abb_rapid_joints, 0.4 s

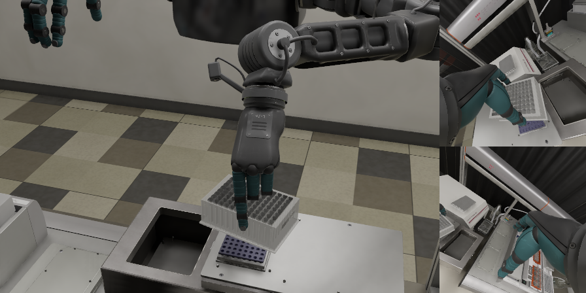R joints 108 22 -76 75 -108 92 -129, 632 -71 1387, 0 0 -100, 100 0 0, 96, tips 15 -12 123, 21 106 124, 4 106 125, -13 107 122. L joints 89 41 -85 88 58 -74 58, 671 200 1158, 0 1 -100, -99 -12 0, 59, tips 15 3 125, 15 -96 127, 6 -45 62, -10 -43 56. Torso joints 456. Base. Camera 1233 334 1604, -81 -26 -52, -30 96 -1
T_ROB_R: MoveAbsJ [108.4,21.9,-76.2,75.2,-108.3,91.8,-129.0], vmax, fine, tool0;
T_ROB_R: g_MoveTo 96.0;
T_ROB_R: Set_thumb [14.9,-12.0,123.1];
T_ROB_R: Set_index [21.1,105.7,124.2];
T_ROB_R: Set_middle [3.9,106.3,125.3];
T_ROB_R: Set_ring [-12.6,106.7,121.6];
T_ROB_L: MoveAbsJ [89.0,40.8,-85.1,88.3,58.0,-73.5,57.8], vmax, fine, tool0;
T_ROB_L: g_MoveTo 58.6;
T_ROB_L: Set_thumb [15.1,3.5,125.1];
T_ROB_L: Set_index [14.7,-95.6,126.6];
T_ROB_L: Set_middle [6.1,-44.7,62.4];
T_ROB_L: Set_ring [-10.1,-43.1,55.8];
Set_torso [455.7];
Set_base [0.0,0.0,0.0];

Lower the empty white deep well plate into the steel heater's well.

T_ROB_L: MoveAbsJ [86.7,38.7,-81.5,83.9,70.2,-62.6,27.3], vmax, fine, tool0;
T_ROB_L: g_MoveTo 43.6;
T_ROB_L: Set_thumb [15.0,-14.5,127.2];
T_ROB_L: Set_index [15.1,-80.1,128.6];
Set_base [0.2,-0.1,0.0];
